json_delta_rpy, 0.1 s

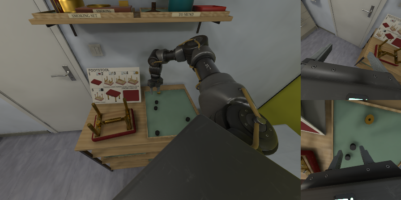R 554 -487 941, 0 0 -100, -22 -98 0, 52. L 472 392 1266, 79 -17 -59, -27 -96 -9, 110. Base. Head -41 46. Camera 110 -53 1486, 52 -45 -72, -66 -76 0

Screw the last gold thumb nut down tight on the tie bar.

{"right": {"position": {"x": 9.7, "y": -19.8, "z": -6.1}, "rotation": {"roll": -0.1, "pitch": -0.2, "yaw": -0.8}}}
